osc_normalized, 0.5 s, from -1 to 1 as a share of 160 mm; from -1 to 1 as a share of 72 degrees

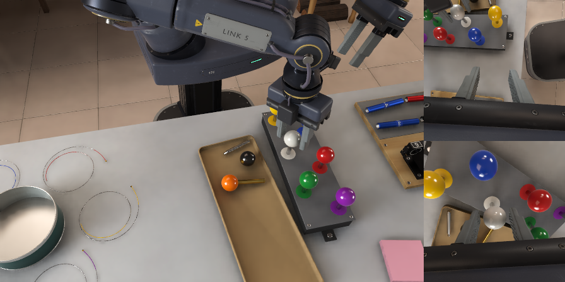R 521 -34 91, 10 3 -99, 89 43 10, 45. L 430 135 184, 8 -47 -88, -97 17 -18, 45. Camera 870 -350 664, -56 22 -80, 37 93 0

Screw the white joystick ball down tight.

[0.008, 0.003, -0.009, -0.040, 0.060, 0.439, 0.19, 0.002, 0.002, -0.001, 0.000, 0.000, 0.000, 0.19]
